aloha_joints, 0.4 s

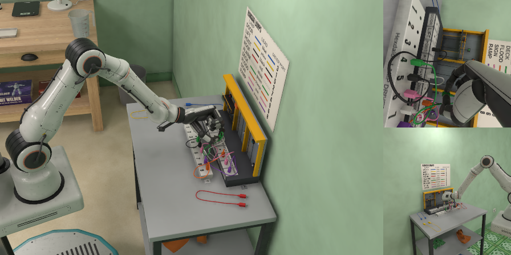R joints -9 35 111 55 -48 -77, 781 -44 912, 44 -74 -51, 88 46 10, 0, tips 25 52 154, 30 78 157, 9 64 89, -14 61 79, -31 60 72. Torso joints 510. Base. Camera 66 -1074 2033, 37 66 -65, 89 -45 4
[-0.150, 0.608, 1.937, 0.955, -0.845, -1.338, 0.00, 0.025, 0.052, 0.154, 0.030, 0.078, 0.157, 0.009, 0.064, 0.089, -0.014, 0.061, 0.079, -0.031, 0.060, 0.072, 0.510, 0.000, 0.000, 0.000]

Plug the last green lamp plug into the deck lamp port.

[-0.160, 0.636, 1.879, 1.044, -0.815, -1.441, 0.00, 0.026, 0.066, 0.147, 0.029, 0.064, 0.149, 0.009, 0.063, 0.089, -0.015, 0.061, 0.079, -0.030, 0.059, 0.072, 0.510, 0.000, 0.000, 0.000]
